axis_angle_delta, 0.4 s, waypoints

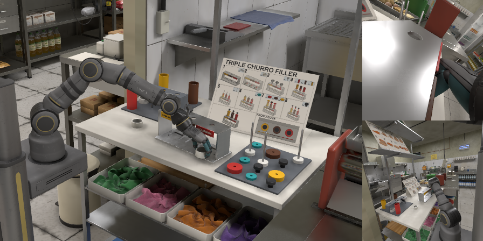R 367 -514 33, 31 -4 -95, -14 -99 0, 42, tips 13 10 105, 18 65 105, 3 64 105. Base. Camera -1011 -1387 890, 74 53 -41, 59 -81 3

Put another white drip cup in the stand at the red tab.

position: 0.1 0.0 -0.2; rotation: -0.58 -0.76 0.29 0.1; gripper: 4.8; thumb: 0.1 -0.3 0.0; index: 0.0 0.4 0.0; middle: 0.0 0.2 0.0
base: 0.0 0.0 0.0
